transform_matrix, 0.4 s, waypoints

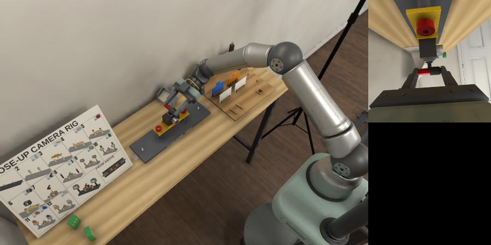R 645 232 153, -1 91 -41, -100 -1 0, 57. Base. Camera 85 679 1060, 42 -39 -82, -67 -74 1
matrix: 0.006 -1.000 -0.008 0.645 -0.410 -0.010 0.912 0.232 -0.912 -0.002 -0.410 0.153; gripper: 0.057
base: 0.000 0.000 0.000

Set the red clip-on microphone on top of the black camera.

matrix: 0.006 -1.000 -0.008 0.644 -0.418 -0.010 0.908 0.231 -0.908 -0.002 -0.418 0.152; gripper: 0.072
